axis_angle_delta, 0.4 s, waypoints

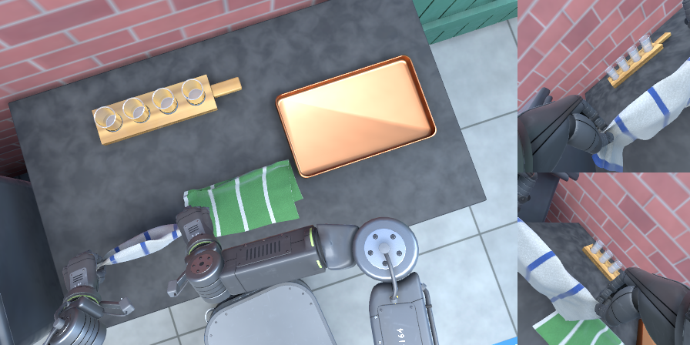R 521 -22 177, 0 0 -100, 100 5 0, 0, tips 13 36 102, 17 46 106, 4 48 104, -11 41 103, -23 43 92. L 526 188 176, 0 0 -100, -100 2 0, 0, tips 13 -33 104, 14 -45 106, 4 -44 105, -11 -39 103, -23 -40 92. Base. Camera 494 -160 1125, 8 -3 -100, -41 -91 0

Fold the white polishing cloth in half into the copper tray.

right position: -3.3 -9.3 -0.2; rotation: -0.03 0.06 1.00 1.0; thumb: 0.1 0.7 -0.3; index: -0.1 -1.1 -0.4; middle: 0.0 -0.2 -0.1; ring: 0.0 0.0 0.0; little: 0.0 0.0 0.0
left position: -4.2 -9.3 0.0; rotation: -0.11 0.05 -0.99 4.1; thumb: 0.2 -1.9 -0.8; index: 0.3 1.6 -0.7; middle: 0.0 0.6 -0.3; ring: 0.0 0.0 0.0; little: 0.0 0.0 0.0
base: 0.0 0.0 0.0
